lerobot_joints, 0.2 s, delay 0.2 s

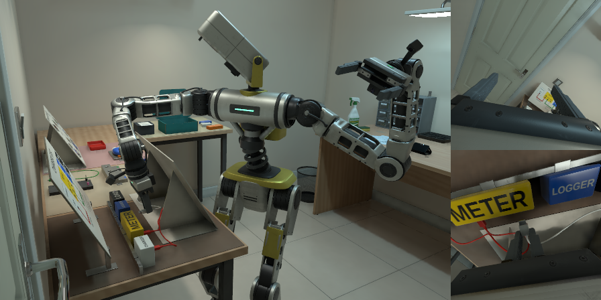R joints 86 48 -104 99 -83 76 81, 410 -201 71, -18 10 -98, -52 -85 1, 16. L joints 11 62 63 120 -79 83 22, 339 406 514, 91 -41 -10, -34 -85 40, 110. Torso joints 426. Base. Camera 1191 522 581, -84 -46 -28, -49 87 2
{"right_j1.pos": 85.7, "right_j2.pos": 47.8, "right_j3.pos": -103.7, "right_j4.pos": 99.2, "right_j5.pos": -83.3, "right_j6.pos": 75.8, "right_j7.pos": 80.8, "right_grip.pos": 14, "left_j1.pos": 11.0, "left_j2.pos": 61.6, "left_j3.pos": 62.5, "left_j4.pos": 119.9, "left_j5.pos": -78.8, "left_j6.pos": 82.8, "left_j7.pos": 22.3, "left_grip.pos": 100, "t1.pos": 425.9, "forward.pos": 0.0, "left.pos": 0.0, "turn_left.pos": 0.0}

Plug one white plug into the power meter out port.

{"right_j1.pos": 82.5, "right_j2.pos": 47.1, "right_j3.pos": -104.4, "right_j4.pos": 96.2, "right_j5.pos": -85.2, "right_j6.pos": 72.5, "right_j7.pos": 79.3, "right_grip.pos": 0, "left_j1.pos": 11.0, "left_j2.pos": 61.6, "left_j3.pos": 62.5, "left_j4.pos": 119.9, "left_j5.pos": -78.8, "left_j6.pos": 82.8, "left_j7.pos": 22.2, "left_grip.pos": 100, "t1.pos": 425.9, "forward.pos": 0.0, "left.pos": -0.1, "turn_left.pos": 0.0}
